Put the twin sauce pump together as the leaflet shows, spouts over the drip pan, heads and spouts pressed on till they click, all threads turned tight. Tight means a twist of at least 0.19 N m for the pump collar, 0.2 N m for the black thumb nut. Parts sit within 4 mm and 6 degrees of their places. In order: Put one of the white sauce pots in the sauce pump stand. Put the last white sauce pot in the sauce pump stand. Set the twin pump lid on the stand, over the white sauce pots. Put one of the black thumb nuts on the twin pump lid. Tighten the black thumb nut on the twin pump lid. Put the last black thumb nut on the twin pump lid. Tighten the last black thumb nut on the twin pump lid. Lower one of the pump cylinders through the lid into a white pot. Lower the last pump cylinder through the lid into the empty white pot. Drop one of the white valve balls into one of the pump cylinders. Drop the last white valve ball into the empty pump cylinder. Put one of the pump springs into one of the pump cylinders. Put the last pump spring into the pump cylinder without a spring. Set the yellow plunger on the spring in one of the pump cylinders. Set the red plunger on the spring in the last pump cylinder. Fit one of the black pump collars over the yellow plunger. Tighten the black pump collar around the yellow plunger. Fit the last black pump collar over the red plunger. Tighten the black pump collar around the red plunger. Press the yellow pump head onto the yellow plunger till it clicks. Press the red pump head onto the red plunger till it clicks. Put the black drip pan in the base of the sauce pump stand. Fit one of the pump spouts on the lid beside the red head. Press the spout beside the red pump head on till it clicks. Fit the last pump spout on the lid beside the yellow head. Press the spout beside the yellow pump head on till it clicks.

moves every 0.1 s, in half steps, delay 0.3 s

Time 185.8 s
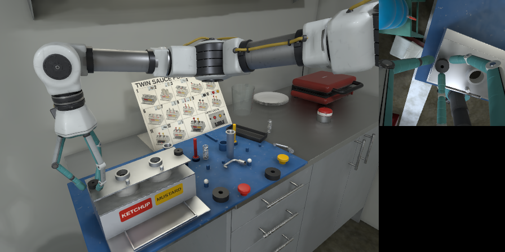C526 R434593369500600500588500548032t500477699i519512699m480511699e513531409

R503498496498370501500
R501496497498370501500
R502496499500370500500
R504496498500368500500
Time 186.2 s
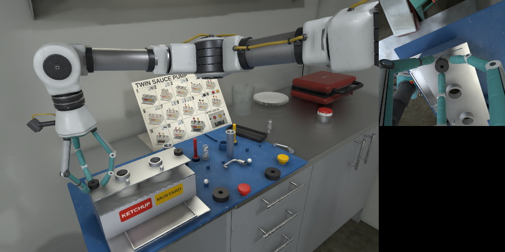C526 R434593369500600500524500597032t500477699i519512699m480511699e513529410

R504498498500368500500
R503498496500370500500
R501496497500380500500
R501496497500420500500
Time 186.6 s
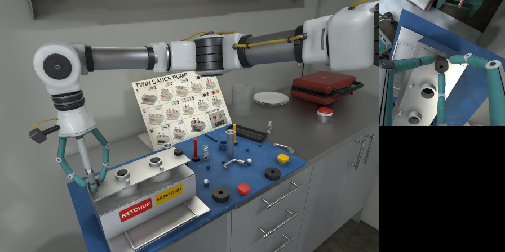C526 R434593369500600500444500583032t500477699i519512699m480511699e513528410

hold
hold
hold
R504498498500500500500i500499500
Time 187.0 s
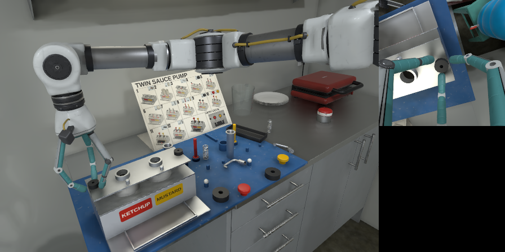C526 R434593369500600500403500525032t500477699i519512699m480511699e513526410

Rt500505500i496497500m504498500
hold
Rt500505500i496498500m504498500
Rt500501500i496498500m504498500
Ri499500500m504498500
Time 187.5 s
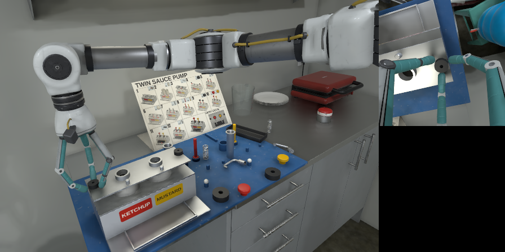C526 R434593369501600500402501521027t500480699i517510699m482510699e513526410

Rt500506498i493496498m506497498
Rt500514495i485491493m514492494
Rt500520493i476486489m523487490
R503496496500526500500i477486489m522486490e501512497
R504496498500566500500i478486490
R504496498501598502500
R504496498501612502500
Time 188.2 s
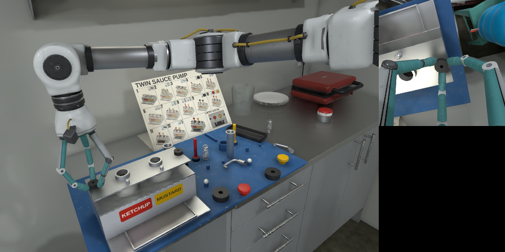C526 R434593369501600500402501522019t500483699i513508699m486509699e513526410

R504496498500616500500
R503496496500618500500
R503496496500618500500
R503496496500618500500
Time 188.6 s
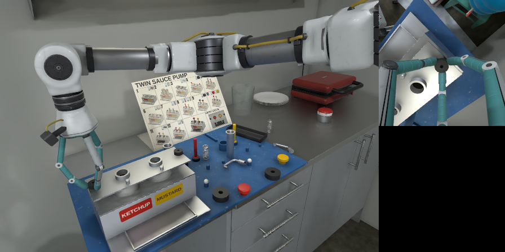C526 R434594369500600500432500573019t500484699i514508699m487509699e513528410

R503496496500618500500i478485490m521484490
R503496496500618500500
R503496496501616502500
R503496496501616502500
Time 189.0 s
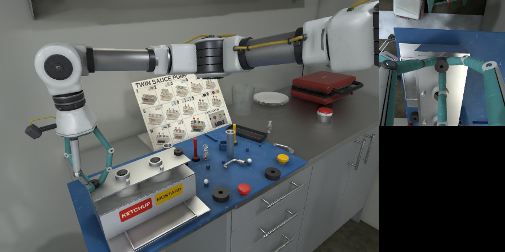C526 R434594369500600499500501600019t500484699i514508699m486509699e513530410

R503496496500618500500
R501496497500618500500
R501496497500618500500
R501496497500616500500
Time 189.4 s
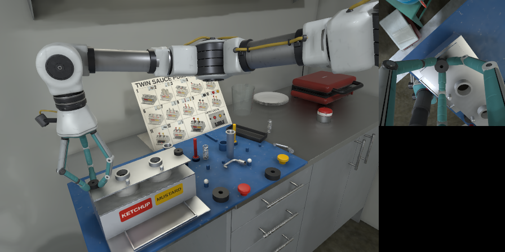C526 R434594369499600500568501574019t500483699i514508699m486509699e514531410

R501496497500602500500
R501496497500576500500m520483490
R501496497500556500500
R501496497500546500500
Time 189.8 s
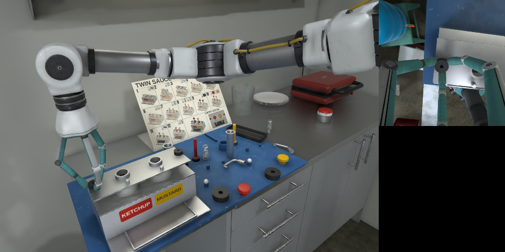C526 R434594369500600500600500509019t500484699i514508699m486509699e514533409

R501496497500544500500
R501496497502544499500
R501496497502544499500
R502496499500544500500
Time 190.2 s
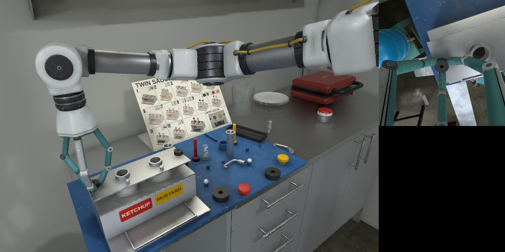C526 R434594369500600500596500472019t500484699i514508699m486509699e513534409

R502496499500544500500
R502496499500544500500
R502496499500544500500
R502496499501542502500
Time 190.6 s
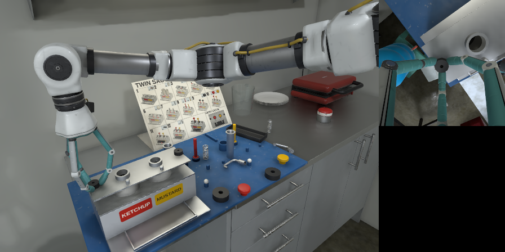C526 R434594369500600500585500447019t500483699i514508699m486509699e513534408

R502496499501542502500m519482490
R502496499500544500500
R502496499500544500500
R502496499500544500500
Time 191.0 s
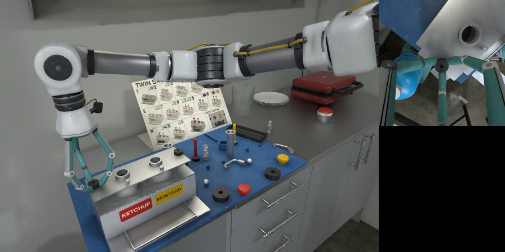C526 R434594369500600500567500426019t500483699i514507699m487509699e513535408

R502496499500544500500i476487490m518481490
R502496499500544500500
R502496499500544500500m517479491e500510496
R502496499500544500500
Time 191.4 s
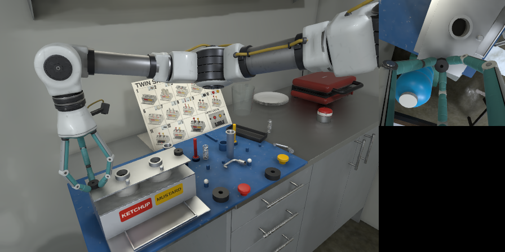C526 R434594369500600500544500410019t500483699i515507699m487509699e513535408

R504496498500538500500
R504496500502528499500i474490490m515478491
R504496500502520499500
R506496499500516500500i472492489m517482491
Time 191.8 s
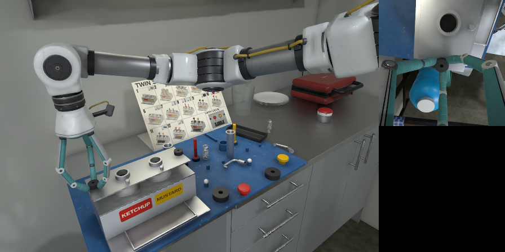C526 R434594369500600500518500402020t500483699i516506699m488509699e513537407

R506496499500516500500
R506496499500516500500
R505496497500516500500
R505496497500514500500
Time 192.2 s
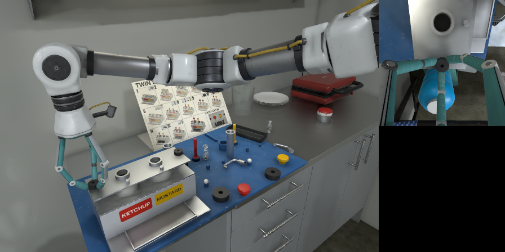C526 R434594369500600500505500400019t500484699i516506699m486506699e513537407

R505496497500514500500
R505496497500516500500
R505496497502516499500t501518494i471493489m517483491
R505496497502516499500
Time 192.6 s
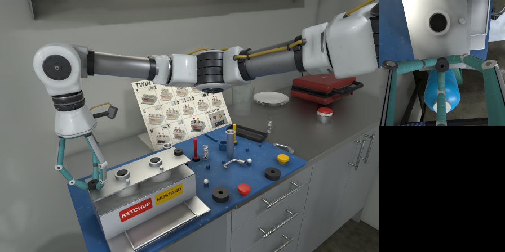C526 R434594369500600500496500400019t500484699i516506699m487506698e513538407

R505496497500516500500
R505496497500516500500
R505496497500514500500
R505496497500514500500
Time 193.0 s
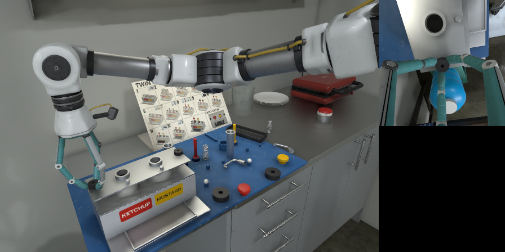C526 R434594369500600500486500401019t500484699i517506699m487507698e513538407

R504496498500500500500t501517494i470494489
hold
Rt501517494i469495488
hold
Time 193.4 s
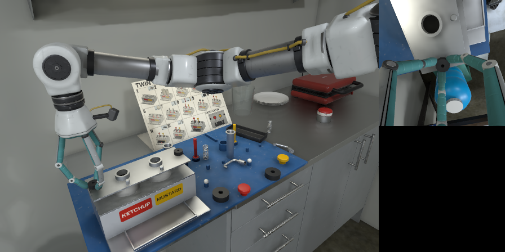C526 R434594369500600500478500402019t500484699i517506699m487507698e513538407

Rt501516494m517483491
Rt501516495
R503496496500504500500t501516495i469495488
R503496496500510500500t501516495
R504496496500512500500t501516495i468495488
R504496496501512502500t501516495i468496488
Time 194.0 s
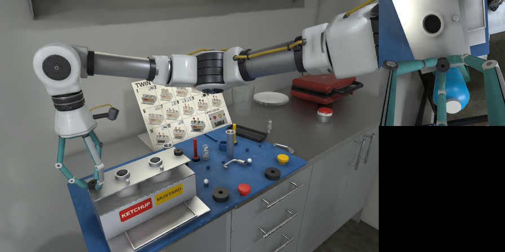C526 R434594369500600500481500402019t500485698i517507699m487507698e513538407

Rt501516495
Rt502516494
Rt502516494i467497488
Rt502516495
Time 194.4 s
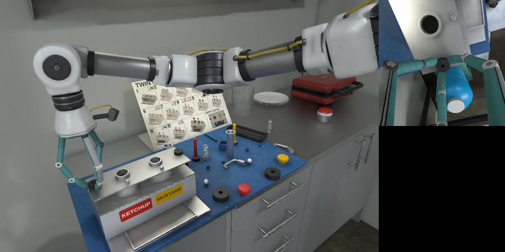C526 R434594369500600500476500403019t500485699i517507699m487507698e513538407

R503496496500500500500t502516495
Rt502516495
Rt502516495i467497488
Rt502516495
Rt502516495i466498488
Rt501513496i474494491m514486493
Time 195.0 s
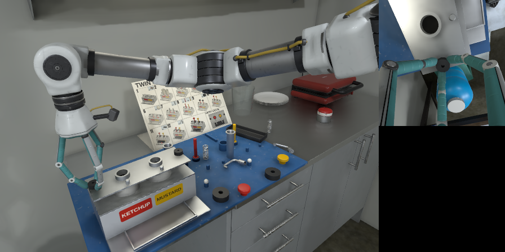C526 R434594369500600500476500403019t500485698i517507699m487507698e513538407

Rt501505499i489499498m505495498
Rt500499500i500501500m499500500
Ri500501500m499500500
Rt500499500i500502500m498500500
Rt500498500i501502500m498501500
Rt500496500i503503500m495502500
Rt500495500i502503500m495503501
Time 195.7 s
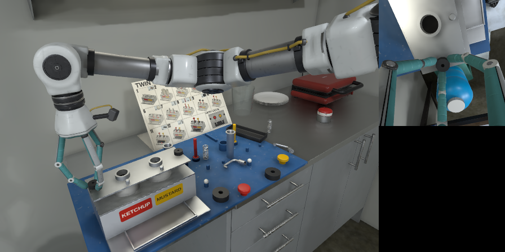C526 R434593369500600500476500403023t500482699i519507700m486509699e513538407

hold
Rm498501500
R504494498i500501499
R504478500
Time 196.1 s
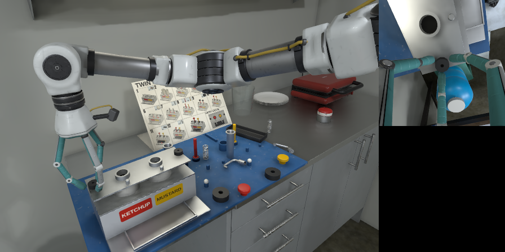C526 R434593369500600500475500403033t500477699i521511700m481511699e513538407

R509460504
R534454523e522480536
R563462547e549476567
R591478566e575482588
R604488578
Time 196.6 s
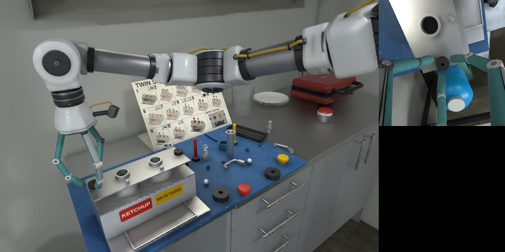C526 R434591369500600500475500403034t500476699i521512699m480512699e513537407

R606496579
R606498579499498498500
R608498578
R608496578
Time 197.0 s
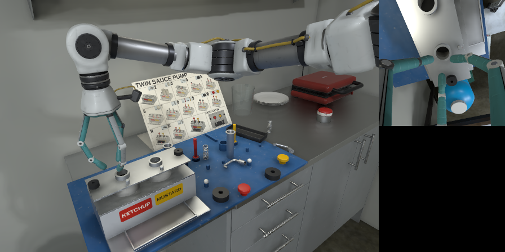C526 R448586380499600500475500403034t500476699i521512699m480512699e525534421

R608496578
R606498579
R606502579
R606504579
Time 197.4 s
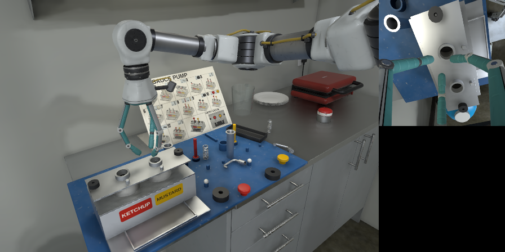C526 R468586395499600500476500403034t500476699i521512699m480512699e546530436

R606506579
R606508579
R606510579500498500500
R605512577
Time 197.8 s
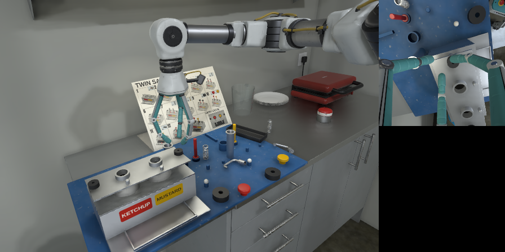C526 R487587410499600500476500403034t500476699i521512699m480512699e569519445

R606512579
R605512577
R599510573
R591512566e572454473
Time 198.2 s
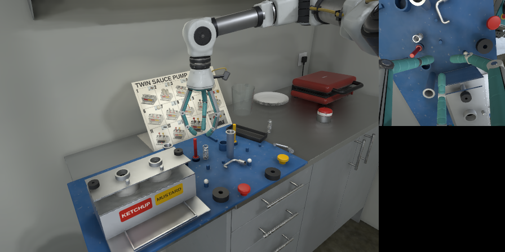C526 R507589425499600500477500403034t500476699i521512699m480512699e592499446

R570514550
R547518532
R524512517
R510506506
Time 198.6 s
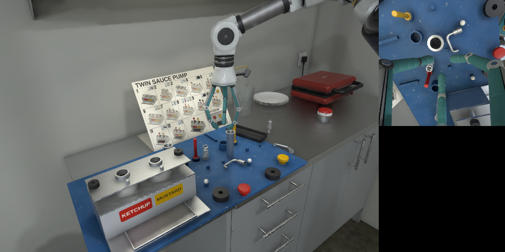C526 R525592439499600500477500403034t500476699i521512699m480512699e608485441

hold
hold
hold
hold
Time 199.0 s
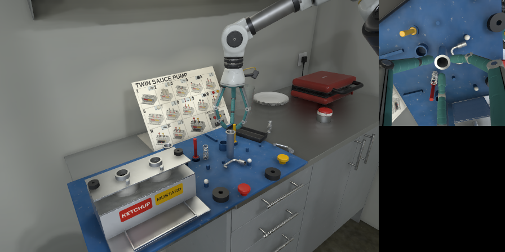C526 R531594444499600500477500403034t500476699i521512699m480512699e613483439

hold
R498496496
hold
R498498496
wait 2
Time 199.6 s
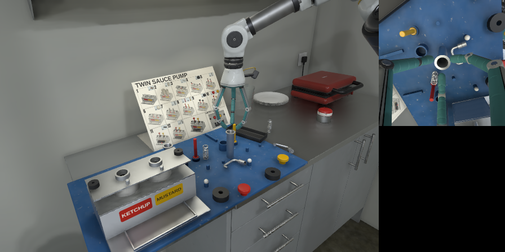C526 R531594444499600500477500403034t500476699i521512699m480512699e612483439

hold
Rt500494500i505503500m495503500
Rt500492500i506504500m493504500
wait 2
R498500496
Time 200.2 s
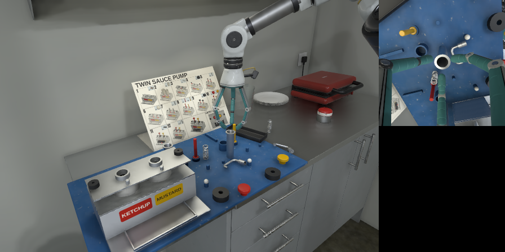C526 R531595444499600500477500403041t500472699i524513699m477513699e612483439

R497506495500498500500
R496516493
R497524495
R498526496
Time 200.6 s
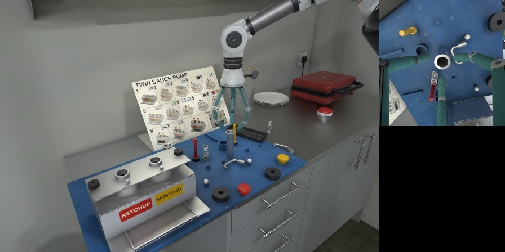C526 R531595443499600500477500403050t500468699i527516699m473516699e612483439

R500522496
R500514496
hold
hold
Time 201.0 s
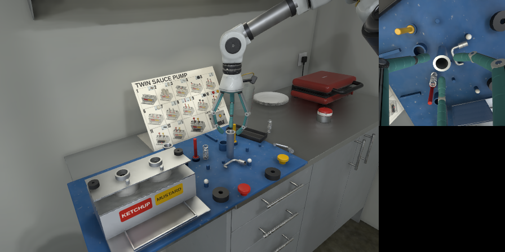C526 R530599443499600500478500402050t500468699i527516699m473516699e610485440

hold
Rt500504500i496498500m504498500
hold
Rt500504500i496498500m504498500
Rt500504500i496498500m504498500
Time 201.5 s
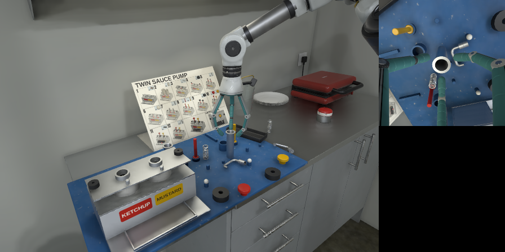C526 R530601443499600500478500402049t500469699i527516699m473515699e609485441

Rt500504500i496498500
Rt500504500i496498500m503498500
Rt500504500i497498500m503498500
Rt500504500i497498500m503498500
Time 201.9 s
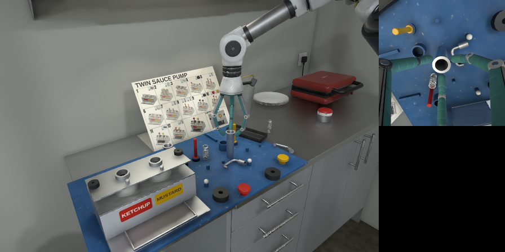C526 R530601443499600500478500402037t500475699i521513699m479512699e609485441

Rt500499500i501500500m503498500
Rt500503499i496497499m503498499
Rt500508498i490494497m508495498
Rt500510497i488493496m509495497
R497490495m510495497
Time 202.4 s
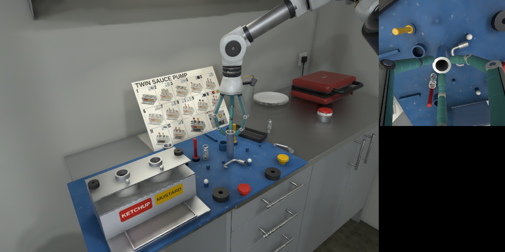C526 R530601443499600500478500402032t500477700i519512700m481511699e609485441

R489472487m510494497
R474452475
R454438456
R434428439501500497500e462530517
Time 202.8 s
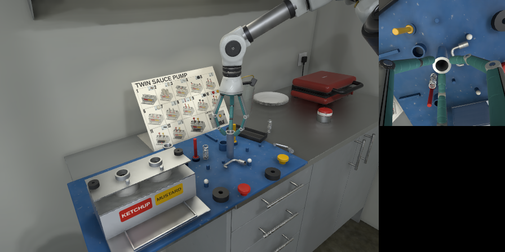C526 R530600443499600500478500402029t500479699i518511699m482511699e609485441

R422424429t500509498i487492496m512493496
R416422426t500511497i486491495m514492495
R416420426500500500500i485490495m515491495
R418420425
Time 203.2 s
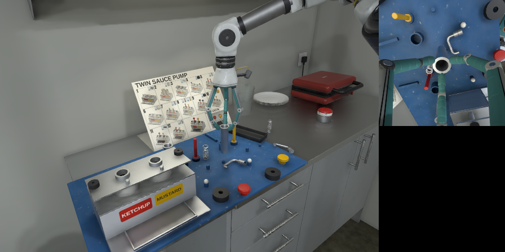C526 R522591436500600500478500402029t500479699i518511699m482510699e606486442

R418420425
R415424424
R414428422
R411440419e350606472
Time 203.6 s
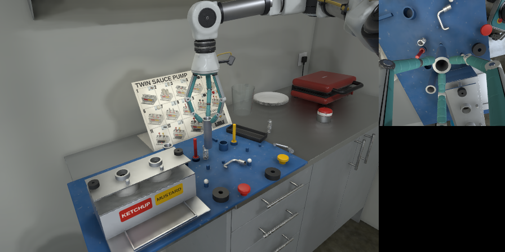C526 R507577423500600500478500402028t500479699i518511699m482510699e592498446

R408456414e355570460
R407474412e368532454
R412490417e395502459
R426504432e423484467
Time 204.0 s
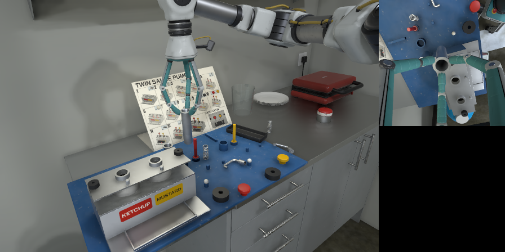C526 R490564410500600500478500403028t500479699i518511699m482510699e567519445

R449514452e457480481
R472514471e483486493
R488508486
hold
